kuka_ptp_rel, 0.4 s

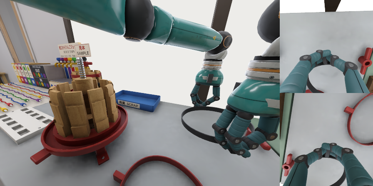R joints 98 29 -85 90 92 -78 -54, 427 27 77, -2 0 -100, -71 71 1, 0, tips 0 -7 143, 12 -3 141, -12 13 147. L joints 92 29 -79 43 -87 83 -42, 617 140 74, -2 1 -100, 29 -96 -1, 0, tips 0 6 144, 12 3 141, -12 -14 147. Torso joints 478. Base. Head 46 20. Camera 173 67 254, 66 67 -34, 72 -70 0

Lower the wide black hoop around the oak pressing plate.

R: PTP_REL {A1 2.61, A2 3.40, A3 3.36, A4 -1.98, A5 5.27, A6 -4.90, A7 -21.18}
R: SET_thumb({thumb_x 0.0, thumb_y -1.0, thumb_z 1.2})
R: SET_middle({middle_x 0.0, middle_y -0.9, middle_z -1.1})
L: PTP_REL {A1 1.59, A2 10.03, A3 0.99, A4 13.76, A5 2.16, A6 4.38, A7 20.54}
